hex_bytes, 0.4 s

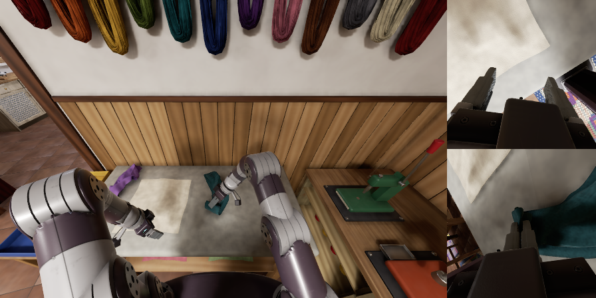R -59 718 420, -57 80 -18, 41 47 78, 7. L -302 679 286, 17 97 19, 71 1 -70, 80. Base. Camera 1628, 0 63 77, 100 0 0

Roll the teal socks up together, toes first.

81088C7E7A5978D916F138038037FE800800800263800800800
